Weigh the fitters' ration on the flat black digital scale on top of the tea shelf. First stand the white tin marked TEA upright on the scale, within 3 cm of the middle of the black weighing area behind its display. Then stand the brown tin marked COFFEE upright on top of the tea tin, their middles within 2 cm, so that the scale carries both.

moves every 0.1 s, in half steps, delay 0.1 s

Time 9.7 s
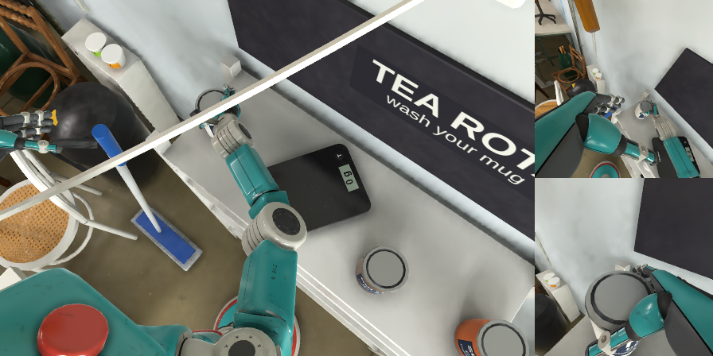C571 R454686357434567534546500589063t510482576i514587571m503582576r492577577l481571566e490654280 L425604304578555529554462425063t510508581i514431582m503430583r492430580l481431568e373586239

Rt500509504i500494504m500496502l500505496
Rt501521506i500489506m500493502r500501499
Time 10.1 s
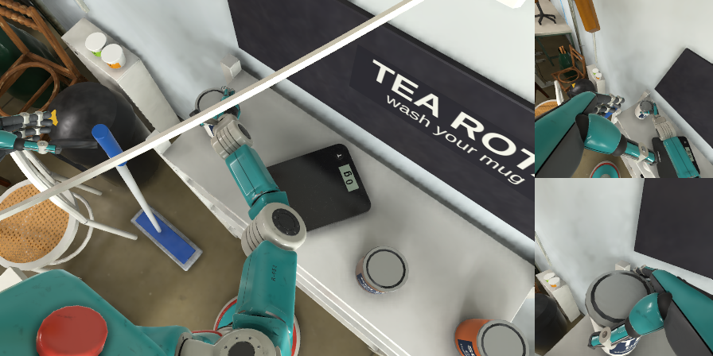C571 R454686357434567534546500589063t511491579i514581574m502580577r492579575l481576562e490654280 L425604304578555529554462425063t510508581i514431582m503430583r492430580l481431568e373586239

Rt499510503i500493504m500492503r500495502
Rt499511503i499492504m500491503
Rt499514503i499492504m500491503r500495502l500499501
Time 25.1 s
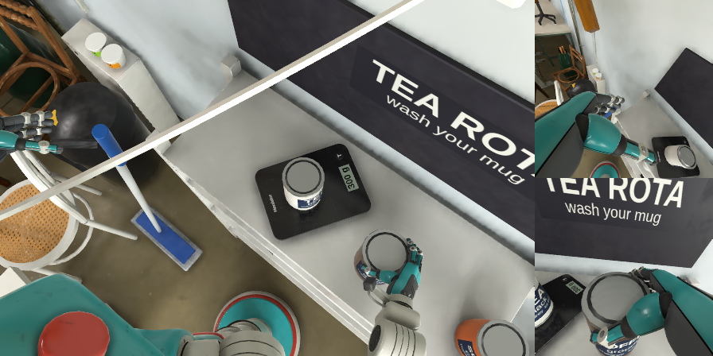C571 R535664277463570561586501551063t511492580i513577577m502576580r491575578l481570566e513660203 L425604304578555529554462425063t510508581i514431582m503430583r492430580l481431568e373585240

R479432569503486500500t500528501r501493502
R469442574503486500500
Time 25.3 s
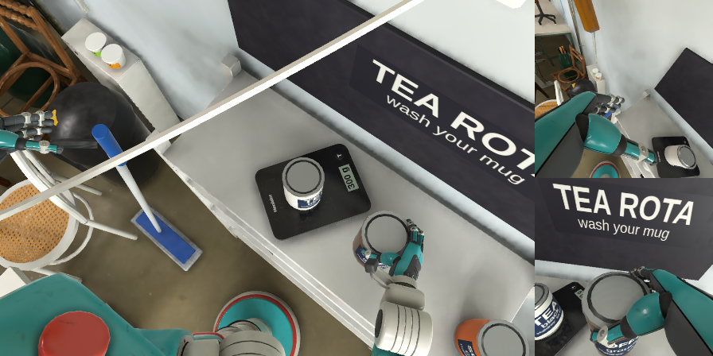C571 R534657284460570559583501555063t511493580i513577577m502576580r491575578l481570566e521658209 L425604304578555529554462425063t510508581i514431582m503430583r492430580l481431568e373585240

R456454575500484500500
R446464571500484500500
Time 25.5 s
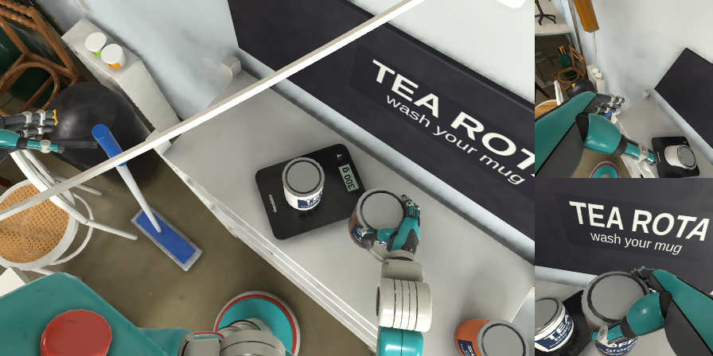C571 R530652292457569558580501559063t511492581i513577577m502576580r491575578l481570566e528654217 L425604305578555529554462425063t510508581i514431582m503430583r492430580l481431568e373585240

R435472568500484500500t499527501r502492503
R428482561501484499500
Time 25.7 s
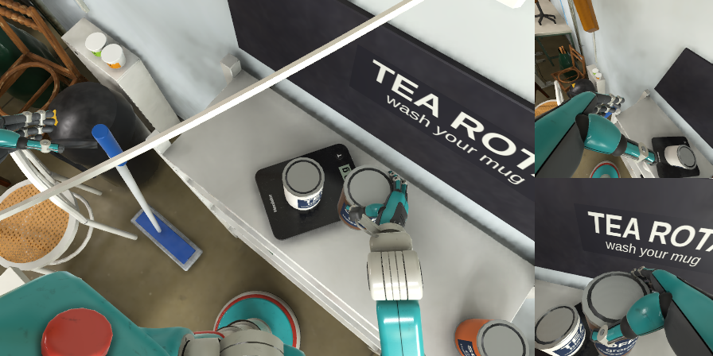C571 R524649300453570555577501564063t511492581i513577577m502576580r491575578l481570566e532650225 L425604305578555529554462425063t510508581i514431582m503430583r492430580l481431568e373585240

R424492554501482499500
R424500543500480500500t498526501i500485505r501490503
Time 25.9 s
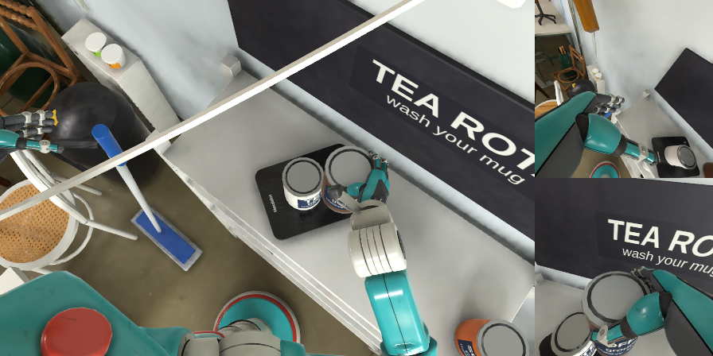C571 R517647307451570552573500569063t511492581i513577577m502576580r491575578l481570566e535646231 L425604305578555529554462425063t510508581i514431582m503430583r492430580l481431568e373585239

R431508530500482500500
R446514517501484501500
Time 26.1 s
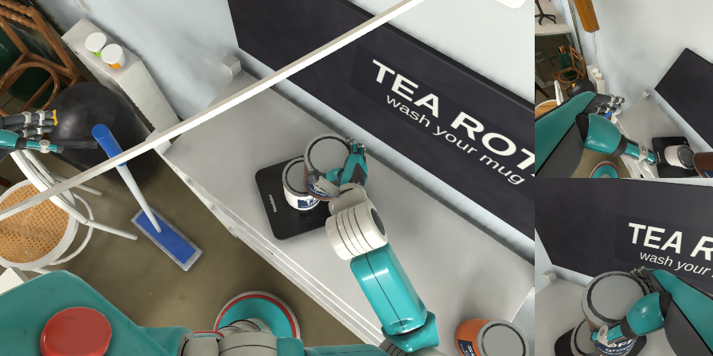C571 R509648311447570548568501574063t511492581i513577577m502576580r491575578l481570566e537641236 L425604305578555529554462425063t510508581i514431582m503430583r492430580l481431568e373585239

R466516506501486501500
R483510500500490500500t498526501r502489503
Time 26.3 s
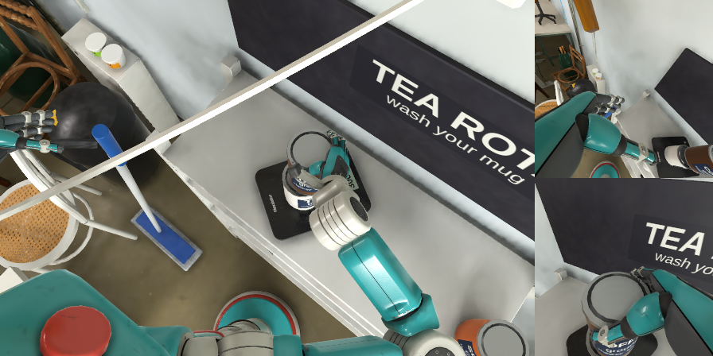C571 R504650313444570545564501577063t510492581i513577577m502576580r491575578l481570566e538639238 L425604305578555529554462425063t510508581i514431582m503430583r492430580l481431568e373585239

R493504496500494500500
hold
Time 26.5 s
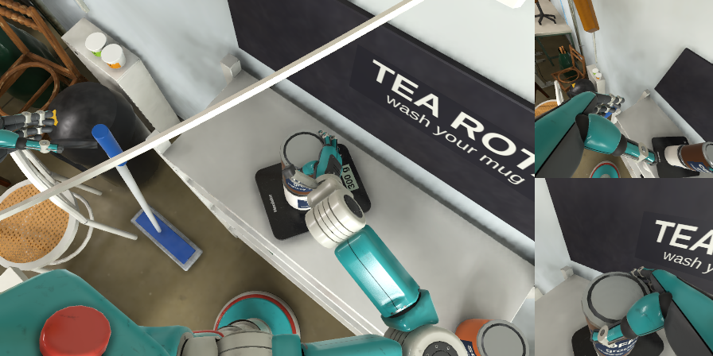C571 R503651313443570543561501579063t510492580i513577577m502576580r491575578l481570566e538639238 L425604304578555529554462425063t510508581i514431582m503430583r492430580l481431568e373585239

hold
hold
